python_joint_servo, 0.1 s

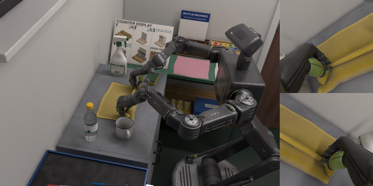R joints 81 38 -78 105 -134 81 -101, 562 -120 40, 10 12 -99, 98 -18 8, 0, tips 16 36 125, 20 52 126, 4 51 126, -13 47 122, -28 49 109. L joints 91 35 -91 90 63 -56 56, 609 93 39, 6 -15 -99, -98 18 -8, 1, tips 16 -36 125, 19 -52 126, 4 -51 125, -13 -47 121, -28 -49 110. Torso joints 364. Camera 558 1366 1171, -2 -78 -62, -100 -3 6
right.servo_j([1.415, 0.657, -1.363, 1.838, -2.343, 1.418, -1.758])
right.gripper.move(0.000)
right.move_thumb(0.016, 0.036, 0.125)
right.move_index(0.020, 0.052, 0.126)
right.move_middle(0.004, 0.051, 0.126)
right.move_ring(-0.013, 0.047, 0.122)
right.move_little(-0.028, 0.049, 0.109)
left.servo_j([1.587, 0.606, -1.593, 1.567, 1.092, -0.977, 0.973])
left.gripper.move(0.001)
left.move_thumb(0.016, -0.036, 0.125)
left.move_index(0.019, -0.052, 0.126)
left.move_middle(0.004, -0.051, 0.125)
left.move_ring(-0.013, -0.047, 0.121)
left.move_little(-0.028, -0.049, 0.110)
torso.move(0.364)

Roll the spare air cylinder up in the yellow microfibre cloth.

right.servo_j([1.414, 0.659, -1.365, 1.831, -2.344, 1.416, -1.764])
right.move_thumb(0.017, 0.051, 0.119)
right.move_index(0.020, 0.046, 0.123)
right.move_middle(0.004, 0.051, 0.124)
right.move_ring(-0.014, 0.053, 0.123)
right.move_little(-0.029, 0.055, 0.110)
left.servo_j([1.583, 0.606, -1.594, 1.559, 1.088, -0.974, 0.969])
left.gripper.move(0.000)
left.move_thumb(0.017, -0.051, 0.119)
left.move_index(0.020, -0.046, 0.123)
left.move_middle(0.004, -0.052, 0.123)
left.move_ring(-0.013, -0.054, 0.122)
left.move_little(-0.029, -0.055, 0.111)
